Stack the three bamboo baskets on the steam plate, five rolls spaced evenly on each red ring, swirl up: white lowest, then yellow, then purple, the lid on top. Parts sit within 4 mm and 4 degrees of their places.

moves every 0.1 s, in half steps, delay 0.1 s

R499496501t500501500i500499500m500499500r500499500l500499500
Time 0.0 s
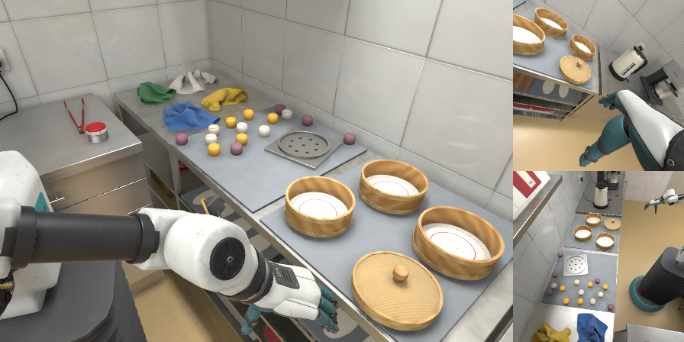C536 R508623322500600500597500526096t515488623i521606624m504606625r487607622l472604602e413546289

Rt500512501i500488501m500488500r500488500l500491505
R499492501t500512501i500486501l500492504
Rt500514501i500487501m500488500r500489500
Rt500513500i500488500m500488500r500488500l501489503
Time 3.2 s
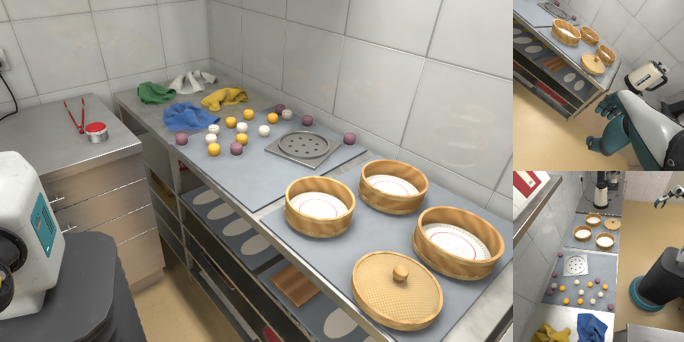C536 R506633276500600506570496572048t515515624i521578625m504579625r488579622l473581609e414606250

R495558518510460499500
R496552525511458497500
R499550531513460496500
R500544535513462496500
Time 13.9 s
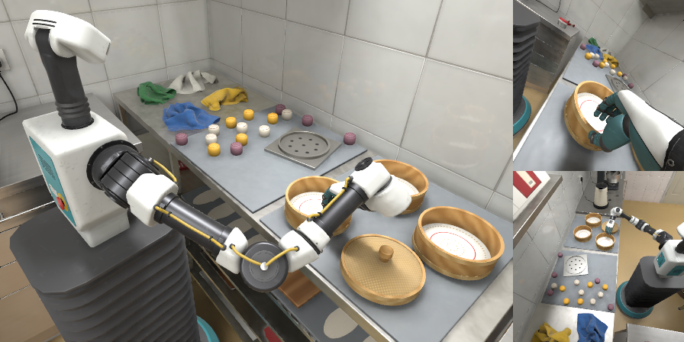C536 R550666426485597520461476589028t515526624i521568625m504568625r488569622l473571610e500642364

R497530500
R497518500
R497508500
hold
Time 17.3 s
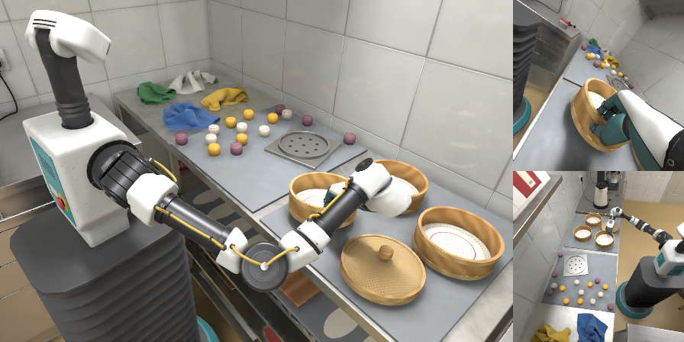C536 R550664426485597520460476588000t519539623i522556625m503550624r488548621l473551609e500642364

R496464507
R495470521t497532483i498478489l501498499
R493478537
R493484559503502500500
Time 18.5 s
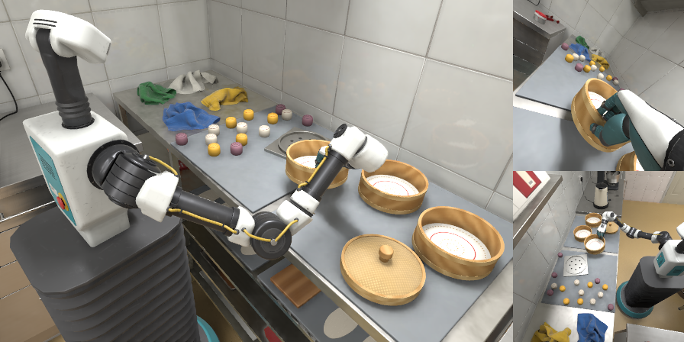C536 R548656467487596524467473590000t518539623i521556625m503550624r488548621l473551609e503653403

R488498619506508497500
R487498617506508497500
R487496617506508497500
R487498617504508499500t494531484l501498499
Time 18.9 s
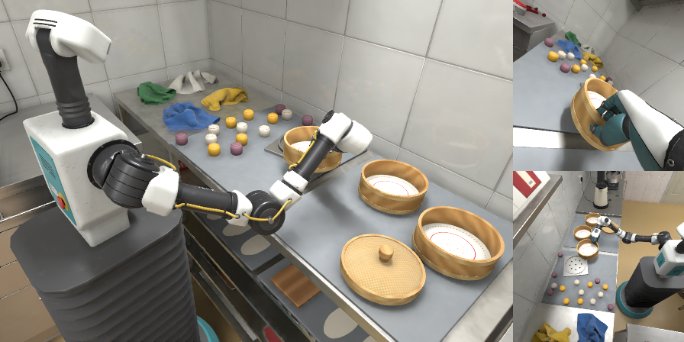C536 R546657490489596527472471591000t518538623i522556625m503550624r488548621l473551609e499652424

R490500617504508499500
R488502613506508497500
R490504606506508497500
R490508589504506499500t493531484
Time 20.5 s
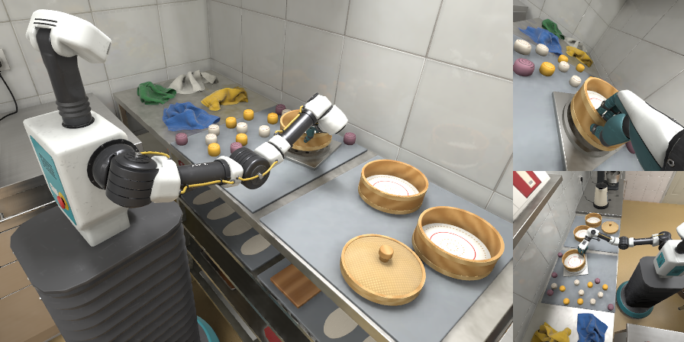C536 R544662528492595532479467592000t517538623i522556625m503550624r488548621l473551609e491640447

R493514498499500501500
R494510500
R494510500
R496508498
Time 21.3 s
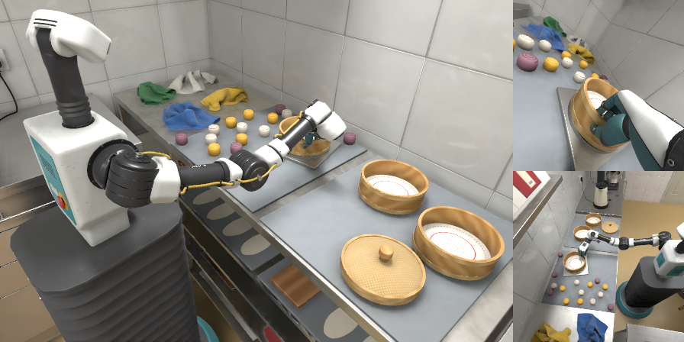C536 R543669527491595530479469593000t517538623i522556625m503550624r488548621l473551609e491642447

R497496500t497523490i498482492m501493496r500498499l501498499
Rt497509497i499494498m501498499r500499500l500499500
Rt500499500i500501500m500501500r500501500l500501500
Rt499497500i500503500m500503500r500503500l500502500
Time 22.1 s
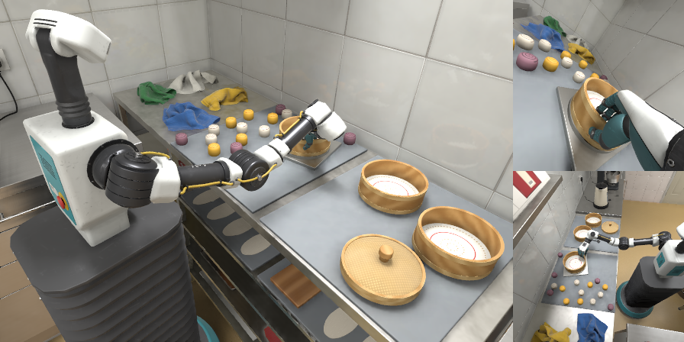C536 R544669527491595530479469593023t516527624i522567625m503563624r488560621l473565609e491642447

Rt499500500r500507501l500504500
R496492498
R496486498l500501500
R496474498
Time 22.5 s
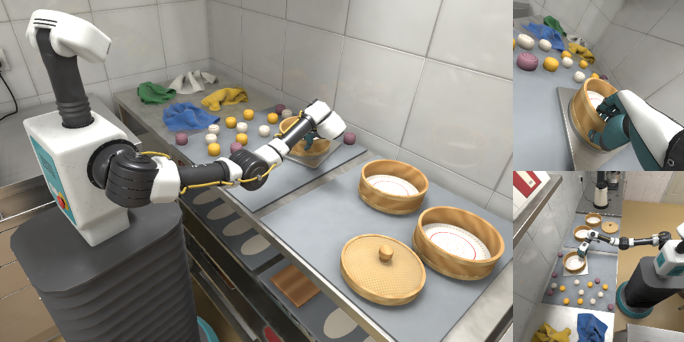C536 R544668527491595530479469593024t515527624i521567625m504566625r488567622l473569609e491642447

R497460500
R496438501
R494422500
R494424500
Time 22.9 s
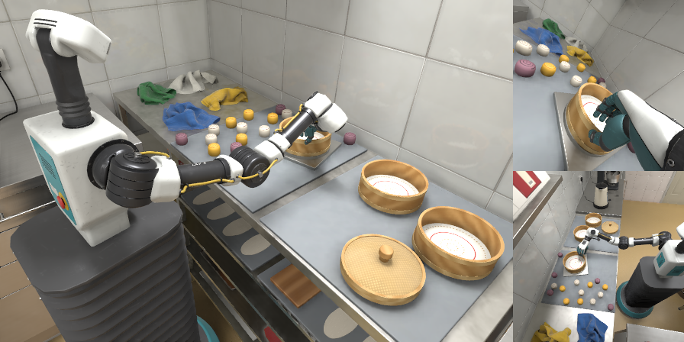C536 R544658528491595530479469593024t515527624i521567625m504566625r488567622l473569609e492638448

R496440498
R496464498
R497482500
hold
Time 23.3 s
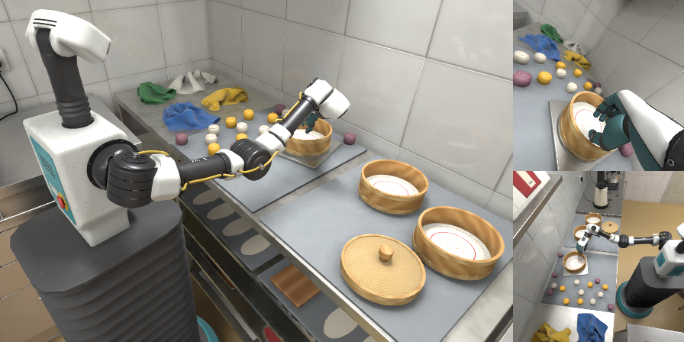C536 R543650527491595530479469593024t515527624i521567625m504566625r488567622l473569609e492634449

hold
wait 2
Rt499496501i500506501m500503500r500499499
Rt499484502i501517502m501513502r501489493l501495499
Rt499471501i502531501m502526502r502477476l505478488
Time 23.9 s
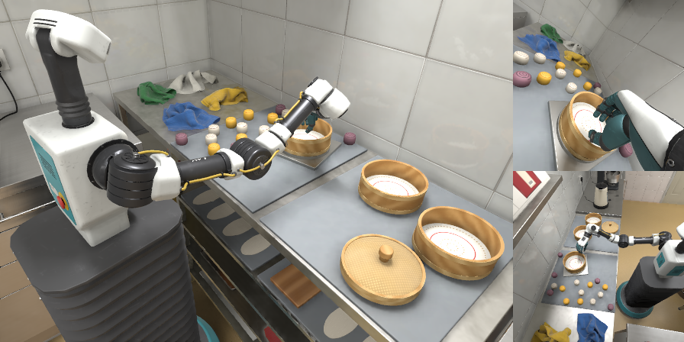C536 R544650527491595530479469593029t515525625i521570626m504568625r488566621l473569609e492633449

Rt500467498i502531498m502531501r502475455l507469468
Rt501476497i502519497m502527498r503486457l505477459
Ri501509497r500498472l501493465
Rr500501492l499502483
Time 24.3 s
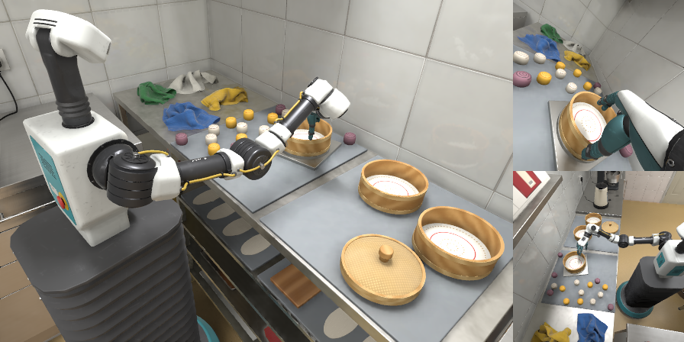C536 R544650528491595530479469593096t515490624i523602626m506603626r491539573l479537572e492634449

Rr500500498l500502494
Rr500500498l501501498
B500500501
Rl500500499 B503502509
Rr500500499 B507506525
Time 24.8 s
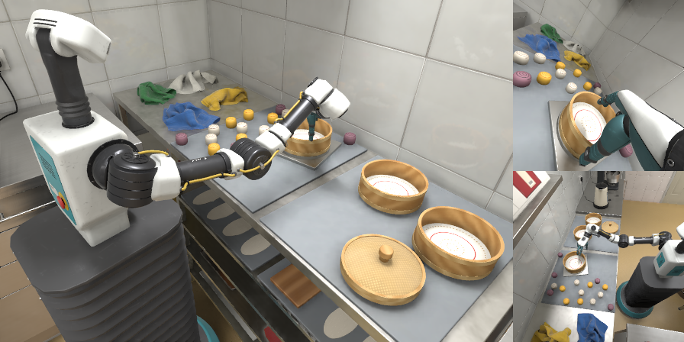C536 R544650528491595530479469593096t515488623i524602625m506606625r490540567l479539560e492634449

B511510543
B515513556
B518516565
B518517568
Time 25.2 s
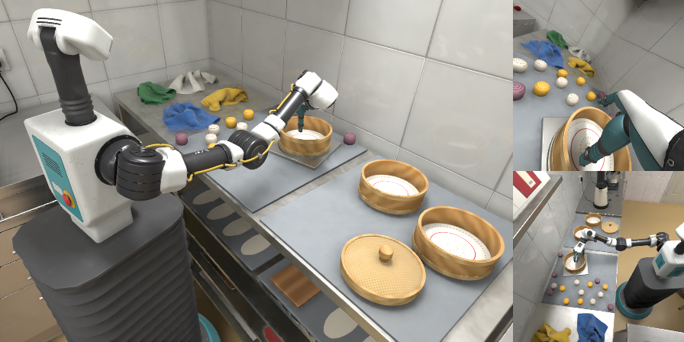C536 R529650553487595528467469589096t515488623i524602625m506606625r490540566l479539560e488633472

B517516567
R495492491 B515514560
B512511547
B508507530
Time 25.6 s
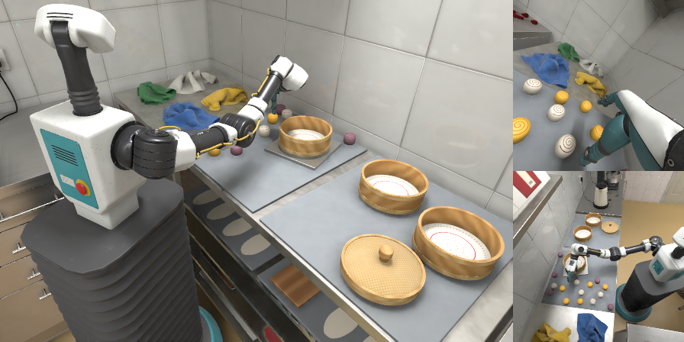C536 R504650585483595525451469582096t515488623i524602625m506606625r490540566l479539560e479634496

B504503514
B504502512
B508503525
B514505544
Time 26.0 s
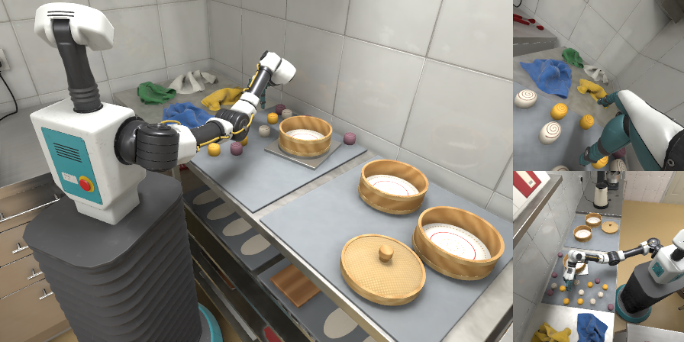C536 R496649592481595525447469579096t515488623i524602625m506606625r490540566l479539560e476634503

B519507558
B522509567
B523510569
B522510568
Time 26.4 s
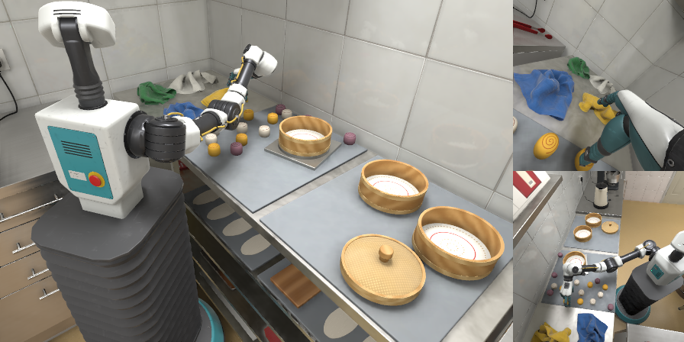C536 R469650617477595521434469569096t515488623i524602625m506606625r490540566l479539560e464633526

B519508558
B514506545
B509503529
hold
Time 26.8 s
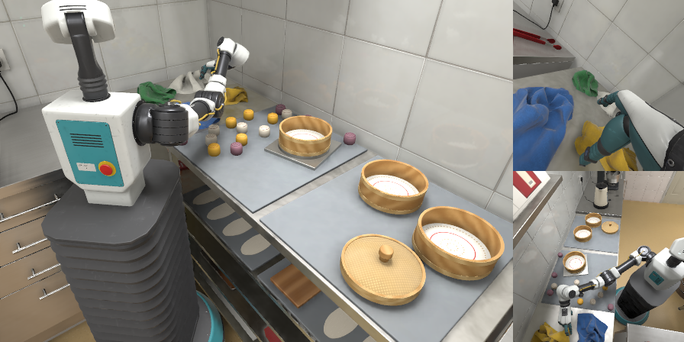C536 R441650635474595517424469558096t515488623i524602625m506606625r490540566l479539560e452634542

hold
hold
hold
hold
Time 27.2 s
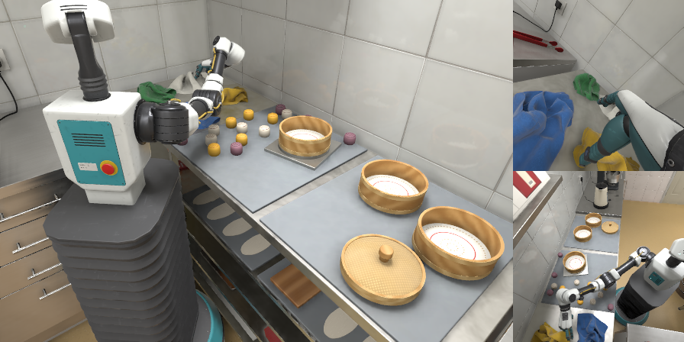C536 R441650634474595517424469557096t515488623i524602625m506606625r490540566l479539560e452634542

hold
hold
hold
hold
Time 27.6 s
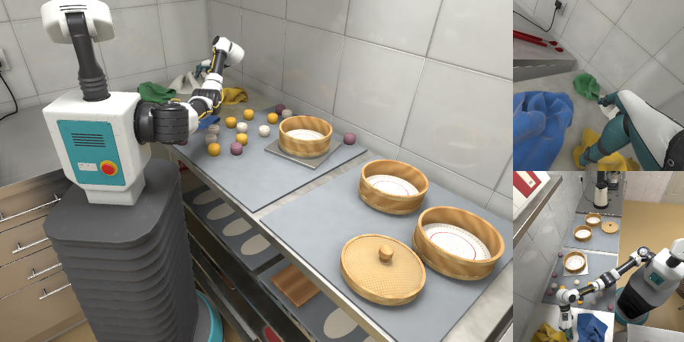C536 R440650635474595517424469557096t515488623i524602625m506606625r490540566l479539560e452634542

hold
hold
R511500495500502500500t500513501i500494500m500492500
R529502492500504500500t500516501i500490500m500488500
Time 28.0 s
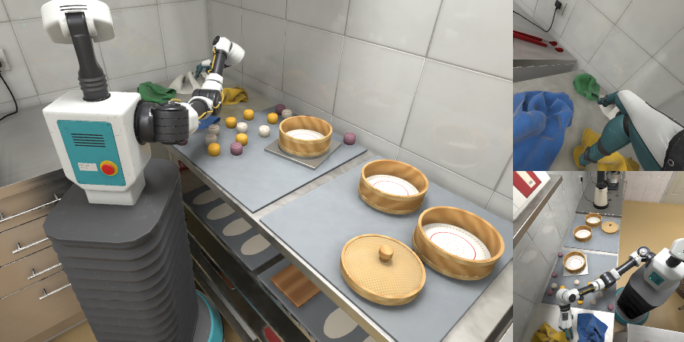C536 R440650635474595517424469557096t515488623i524602625m506606625r490540566l479539560e452634542

R554506487499514501500t500514501i500490500m500488500
R568508485497524503500t499511500i500491499m500488500
R577510482496532504500i500491500m500489500
R578510484493536504500i500496500m500495500
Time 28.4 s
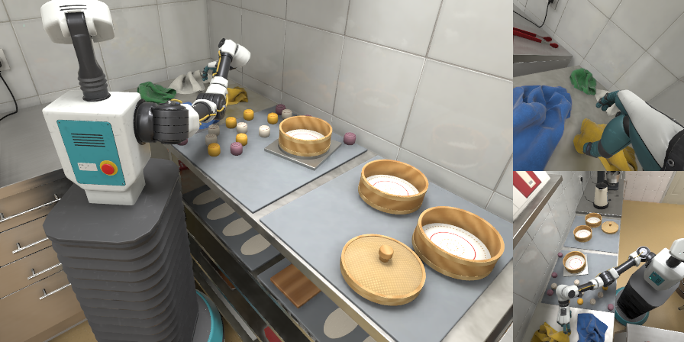C536 R451652633475595519431469566068t515507625i523589625m506590625r490540566l479539560e459641538

R578512484493538504500t501500500
R580512482494540503500t501506500i500497500m500498500r500500499l500500499
R580512482496540504500t500501500i500498500l501500500
R580510482496540504500t500508500i500496500m500495500l500500499
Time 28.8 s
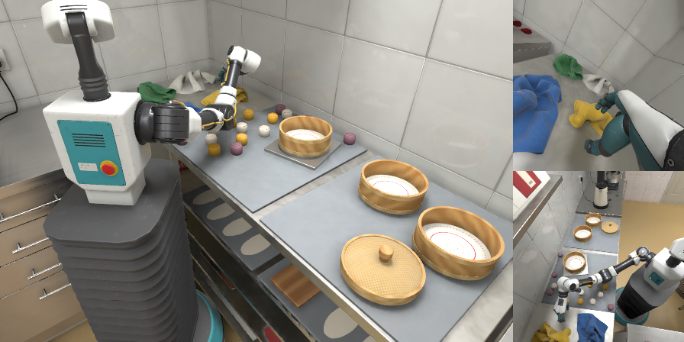C536 R465654631477595520449470580061t515510625i523586626m506586625r490540566l479539559e464646534

R581512484493540504500t500498500i501500500m500499500l500500501
R581512484493540504500t500497500
R580510485493538504500i500501500r500500501
R578512484494540503500
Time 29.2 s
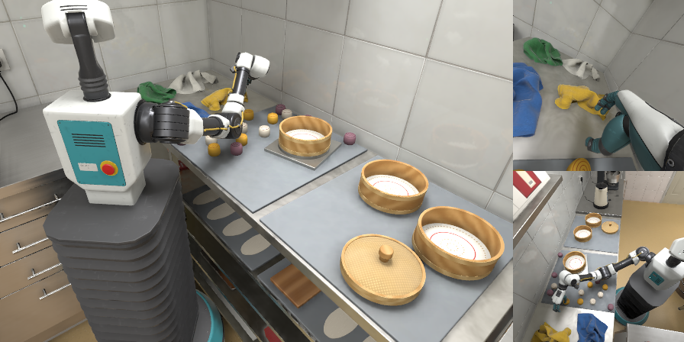C536 R484658627480595522476473593058t515511625i524584626m506584625r490540566l479539560e472652528

R580510482494540503500
R580512482496540504500
R580510485496538504500
R580512485493538504500
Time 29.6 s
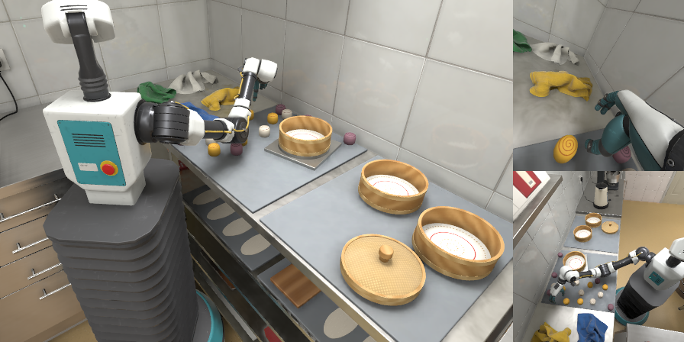C536 R500660625483596524503476597059t515510625i524584626m506584625r490540566l479539560e478653524

R580512485493540504500
R578514484494540503500
R578516484494540503500
R578516484494540503500
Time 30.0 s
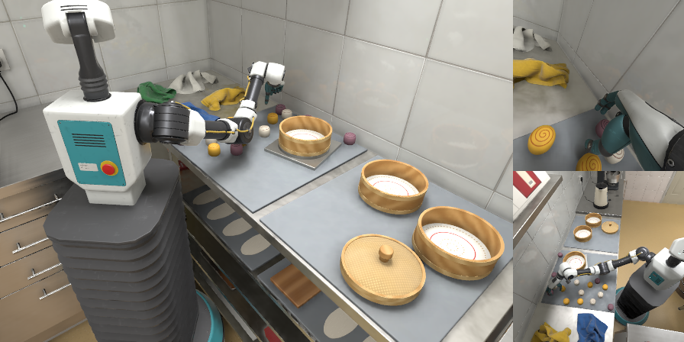C536 R516664622486596524529481594059t515510625i524584626m506584625r490540566l479539560e481652523

R578516484494538503500
R574522485494534503500
R560524487497524503500
R540526490499512501500
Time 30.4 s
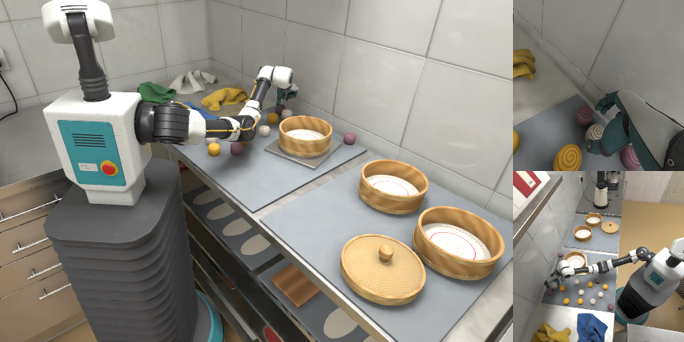C536 R532669619489597523551486585059t515510625i524584626m506584625r490540566l479539560e483649523

R519516493
hold
hold
R496496498
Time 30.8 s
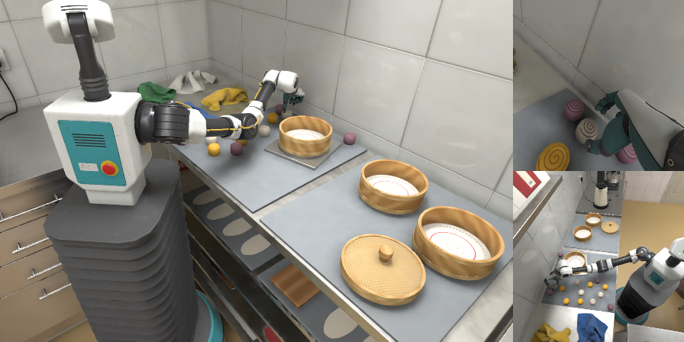C536 R536672618489597523554487583059t515510625i524584626m506584625r490540566l479539560e484648523

hold
hold
hold
R493508498
R492522500501502499500
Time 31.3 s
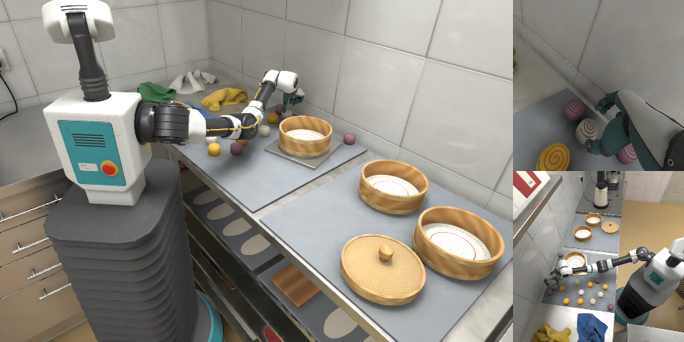C536 R536672619490597523554486583059t515510625i524584626m506584625r490540566l479539560e483648523

R490536501
R494540500
R496534498
R497524497
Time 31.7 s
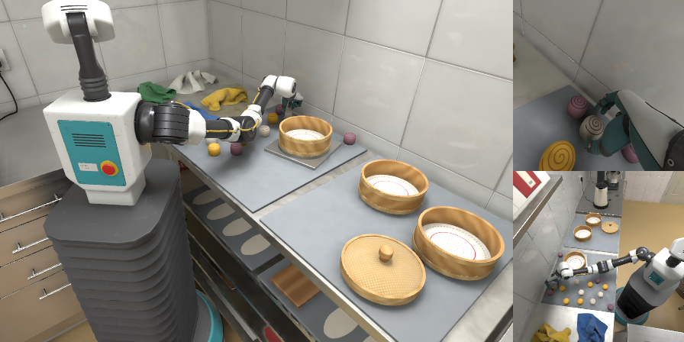C536 R535680619490597523554486583059t515510625i524584626m506584625r490540566l479539560e482651522

R497510497
hold
hold
hold
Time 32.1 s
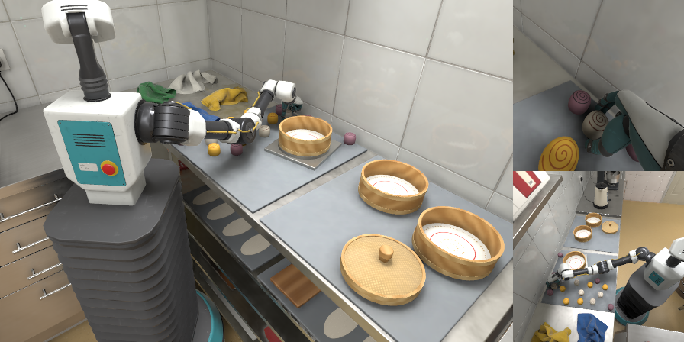C536 R535682619490597523554486583059t515510625i524584626m506584625r490540566l479539560e482652522

Rt500505500i500495500m500495500
R497498497
Rt500505500i500495500m500495500
Rt500504500i500495500m500495500
Rt500504500i500495500m500495500
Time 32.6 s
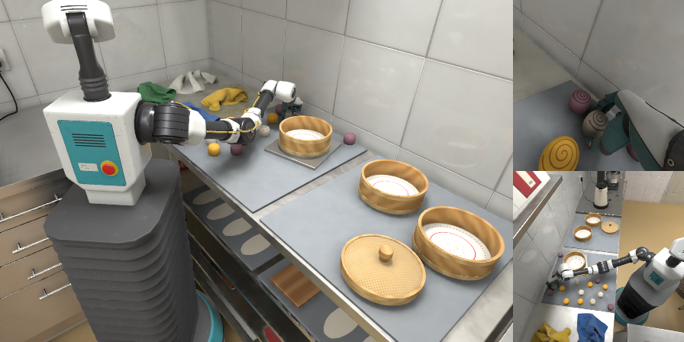C536 R535683619490597523554486583047t515515625i524578626m506578625r490540566l479539560e482652522

Rt500504500i500495500m500495500
Rt500500499i500499500m500499500
Rt500505499i500498499m500498499r500501498l500500498
Rt500507499r500500497
Ri500497499m500497499r500500497l501500497
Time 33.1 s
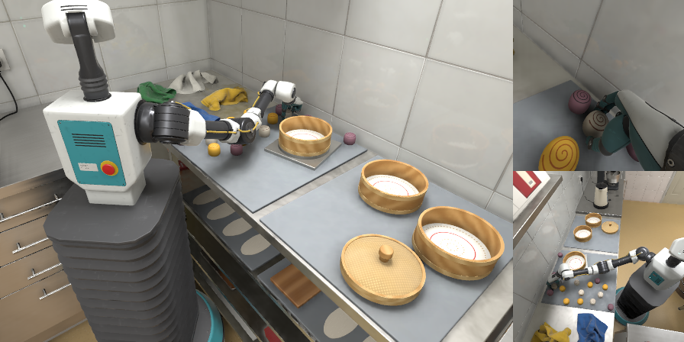C536 R535683619490597523554486583044t515516624i524575625m506575625r490540565l479539559e482652522

R497484497r500500497
R496470496r500500497l501500498
R496452496i499497500r500500497l500500498
R497442491500502500500l500500498
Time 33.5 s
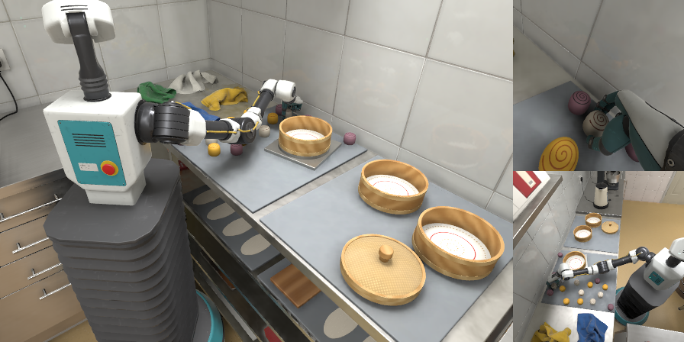C536 R535680619490597523554486583042t515517624i524575625m506575625r490540562l479539556e482651522

R502438473500510500500
R510440452500520500500t501506500i500497500m500497500r499501498l500501498
R515448431499530499500
R516448421500536500500
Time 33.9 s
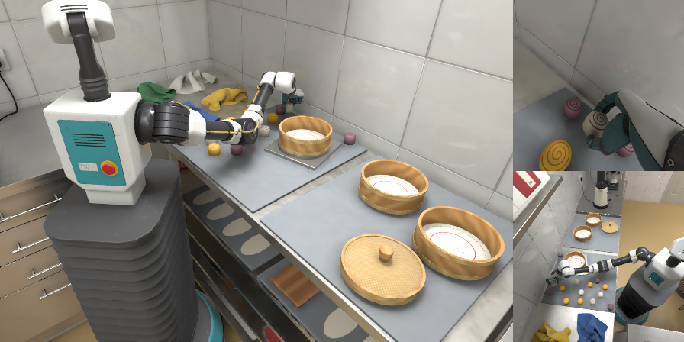C536 R536669614493597524561486578041t515518624i524574625m506574625r490540559l479540554e486655517

R515452417500538500500t500507499i500496499m500496499r500502499
R516454416499538501500
R516458416499538501500
R516458416499540501500
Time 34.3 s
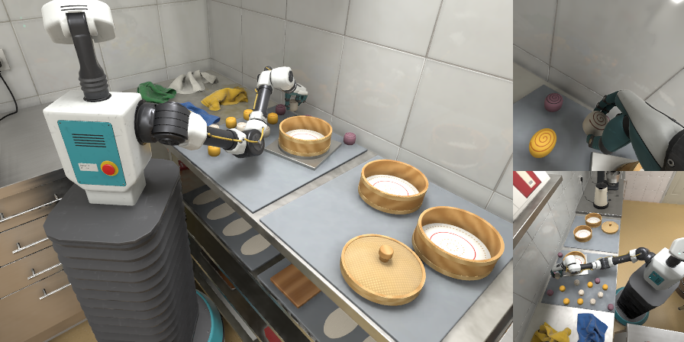C536 R540661598499597525579486560039t515519624i524573625m506573625r490542558l478540553e492659507

R517460413500540500500
R518462411500540500500
R518470411499538499500
R519476413497538500500
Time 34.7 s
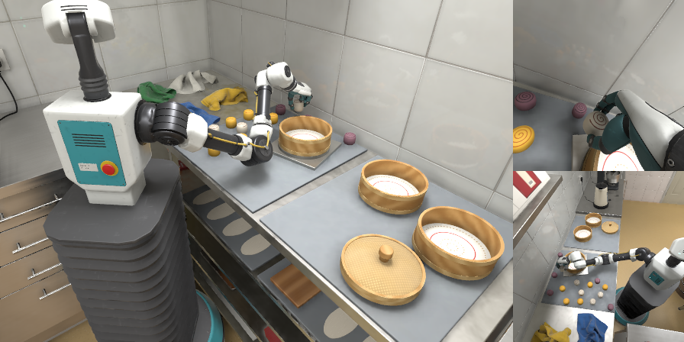C536 R544654581505597525592485537038t515519624i524573625m506573625r490542558l478540553e499659496

R516492424499532501500
R513506438499526501500
R507518461499516501500
R502522482
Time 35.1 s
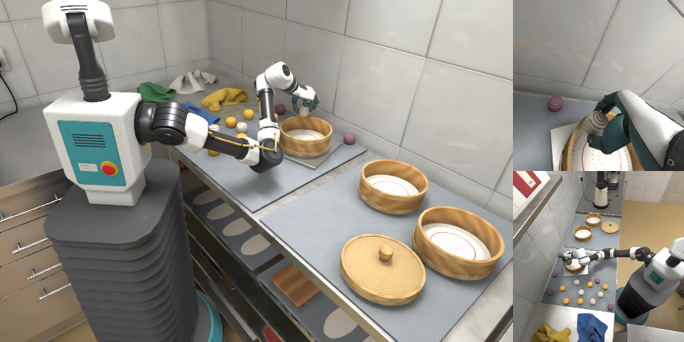C536 R547653569510597523597486519038t515520624i524573625m506573625r490542558l478540553e505656487

R497516494500502500500
hold
R497496500
hold
